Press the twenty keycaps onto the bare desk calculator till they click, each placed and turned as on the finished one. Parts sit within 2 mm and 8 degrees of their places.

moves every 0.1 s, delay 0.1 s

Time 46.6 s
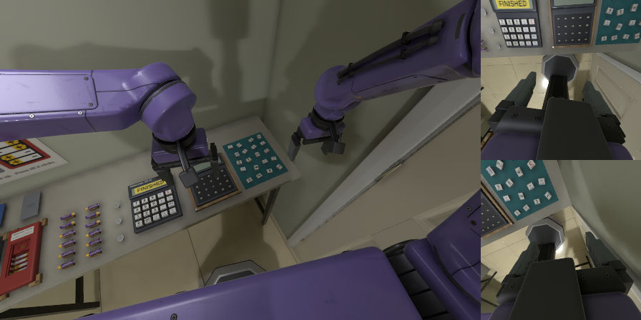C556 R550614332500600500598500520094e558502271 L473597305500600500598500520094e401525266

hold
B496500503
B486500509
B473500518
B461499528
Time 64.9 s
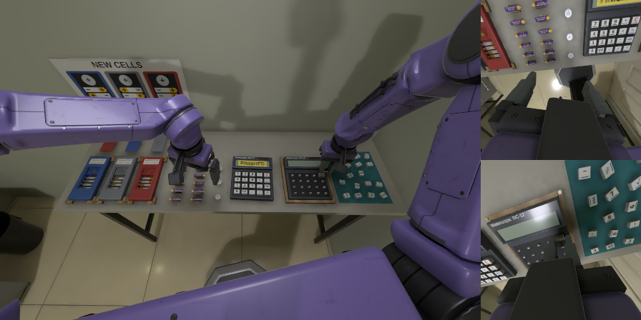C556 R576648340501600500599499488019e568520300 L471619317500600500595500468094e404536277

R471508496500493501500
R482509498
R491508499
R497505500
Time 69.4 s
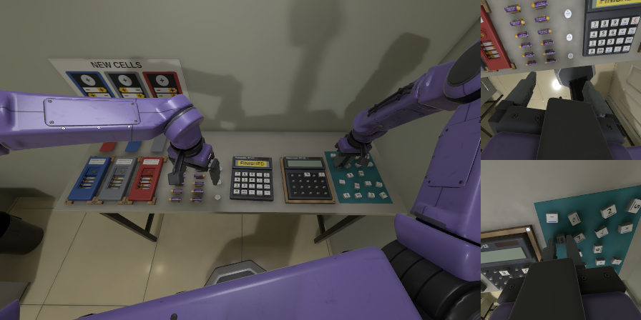C556 R599658352500600500600500502023e585534305 L471619317500600500595500468094e403535277

R499504500
R500502501
hold
R500501500
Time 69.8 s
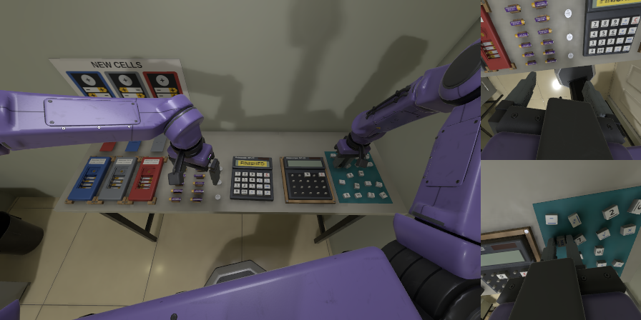C556 R599659352500600500600500502023e585535306 L471619317500600500595500468094e403535277

hold
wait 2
R500500500500500500477
hold
hold
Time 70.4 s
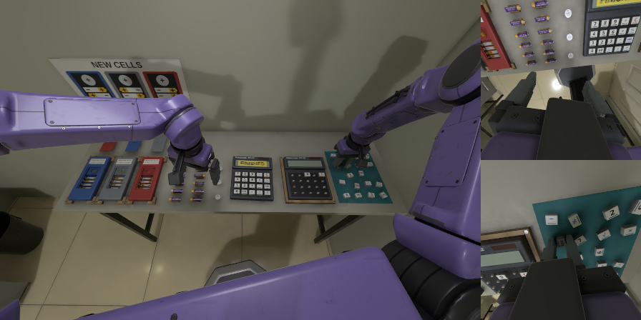C556 R599660352500600500600500502014e585535306 L471619317500600500595500468094e403535277

hold
R500496500
R500489500
R498484498500496500500
R495483494500490500500
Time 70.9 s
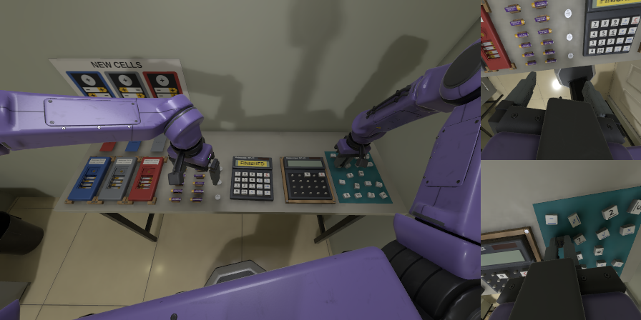C556 R599658352500600500600500502015e585534306 L471619317500600500595500468094e403536277

R489482486500478500500
R481478477500463500500
R475479471499451500500e509474473
R472486467499445500500e510480475
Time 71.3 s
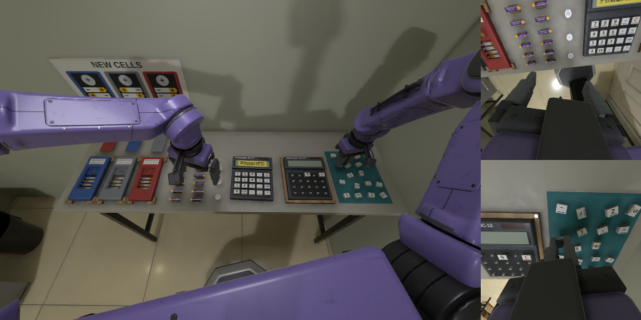C556 R595652348500600501597500525015e585528301 L471619317500600500595500468094e403536277

R471494466499443500500e510486480
R471499466499442501500e507489484
R472500468500444501500e506491487
R474502470500449501500e504494490
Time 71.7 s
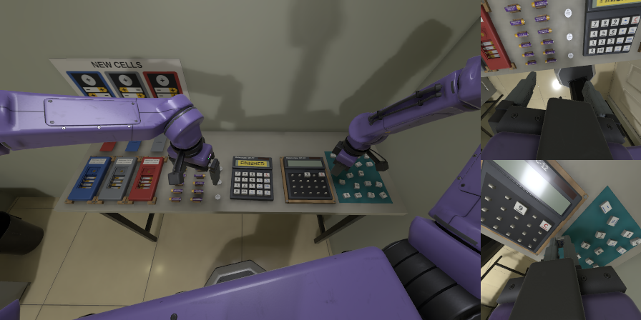C556 R585648337500600500559500581015e588522293 L471619317500600500595500468094e403536277

R478504475500458500500e502497494
R484507481500470500500e500501500
R490507489500481500500
R496507495
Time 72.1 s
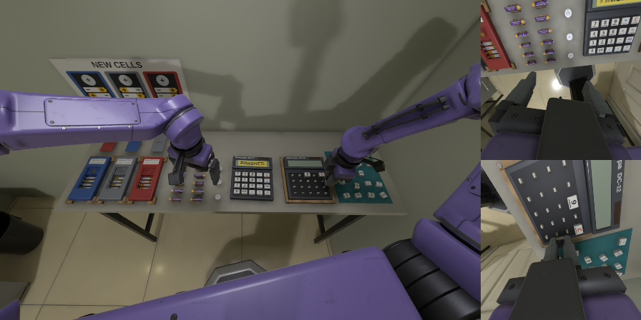C556 R578649328500600500509500600015e589520291 L471619317500600500595500468094e403536277

hold
hold
R500501500
hold
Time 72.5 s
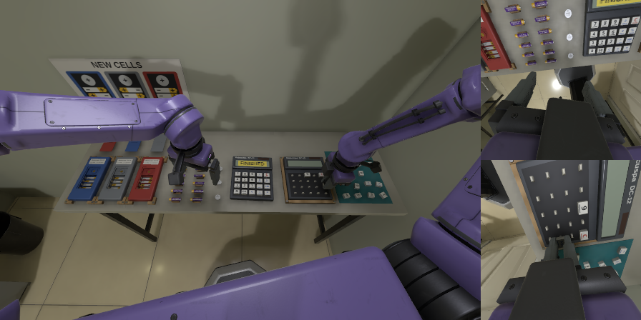C556 R576651326500600500501500600015e589521292 L471619317500600500595500468094e403536277

hold
hold
R500503500
R500505500
R499507500
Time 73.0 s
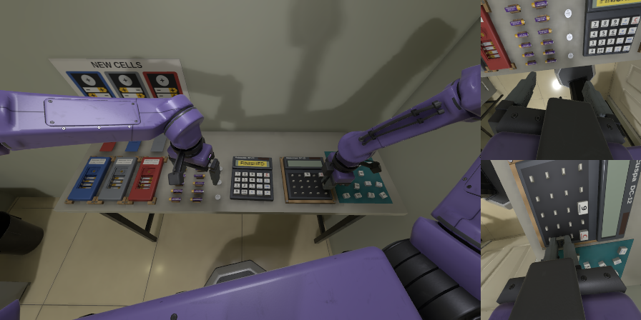C556 R576652326500600500502500600015e588521292 L471619317500600500595500468094e403536277

R500507500
R500509499
R500511500
hold
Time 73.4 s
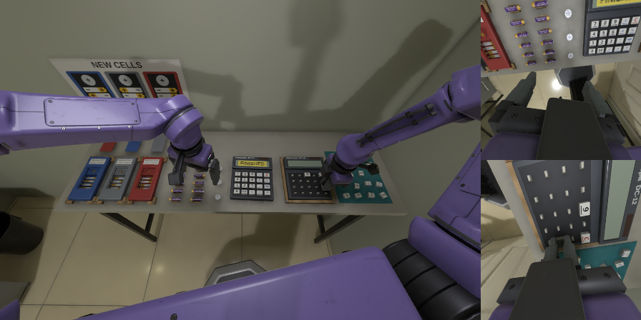C556 R576655326500600500502500600015e588523294 L471619317500600500595500468094e403536277

hold
R500504500
R500502500
R500501500
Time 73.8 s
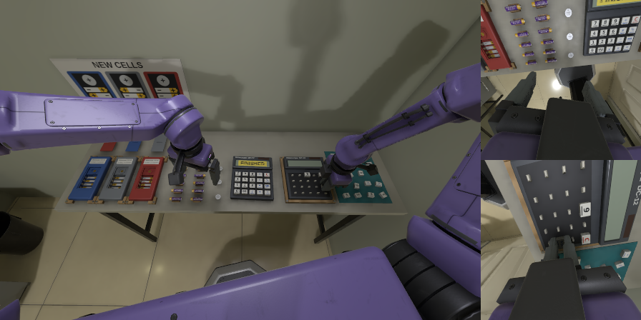C556 R577655327500600501501499600015e587523296 L471619318500600500595500468094e404536277

hold
hold
hold
R500501500499500500510
R500501500499500500508
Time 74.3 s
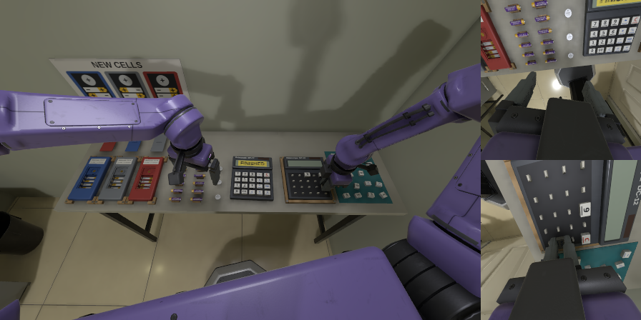C556 R576655326500600500501500600015e587523295 L471619317500600500595500468094e404536277

hold
hold
R500497499
R500490499
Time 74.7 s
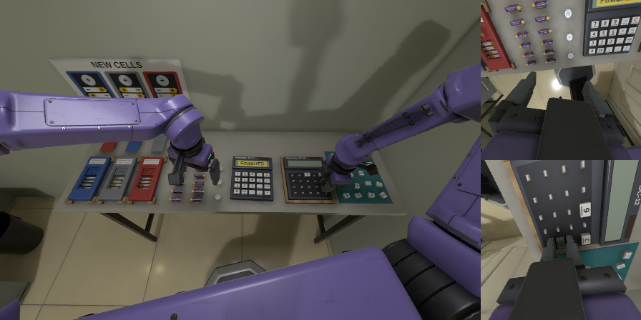C556 R576655326500600499501501600023e587523295 L471619317500600500595500468094e403536277

R503485499
R508484498500498500500
R520486496500496500500
R534491493500494500500
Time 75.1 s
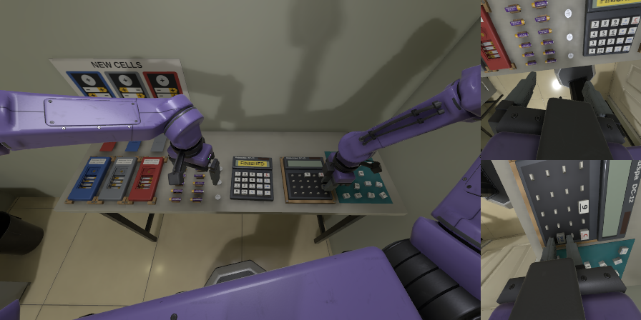C556 R577651326500600500501500600023e589521291 L471619317500600500595500468094e404536277

R545495491500492500500
R551499489500491500500
R550507489500491500500e525508482
R546519489500492500500e515512498
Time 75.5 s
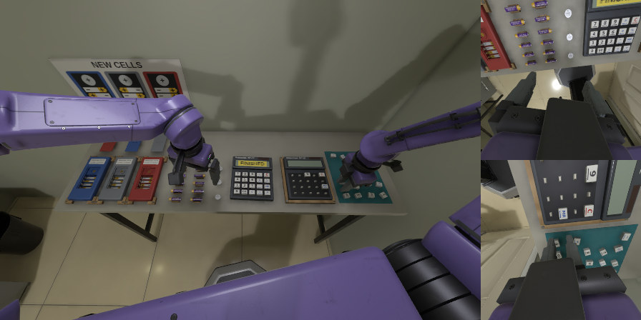C556 R591649323500600500492500600023e600521282 L471619317500600500595500468094e403536277

R538525491500493499500e511515508
R528522494500495499500e509514508
R517516497
R508512498
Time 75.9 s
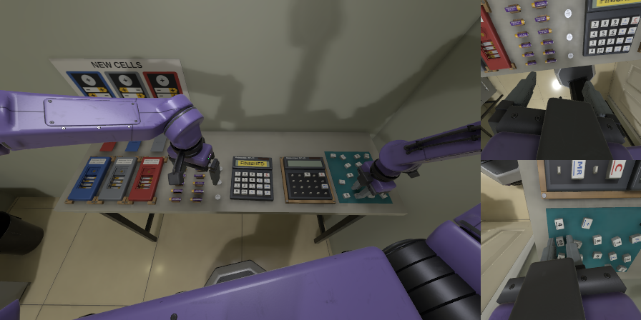C556 R605656320500600500483500599023e606526281 L471619317500600500595500468094e403536277

R503508499
R500505500
R500503500
hold
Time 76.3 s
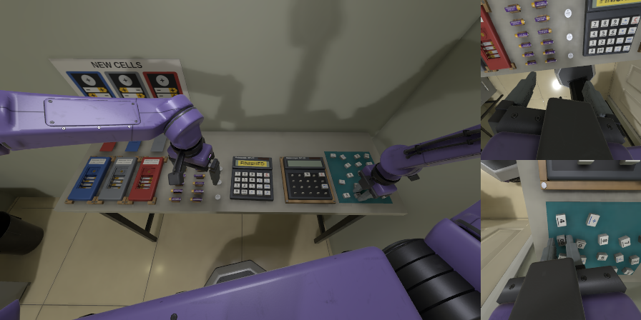C556 R607659319500600500483500598023e606528283 L471619317500600500595500468094e403536277

R500501500
hold
hold
hold
R500500500500499500477
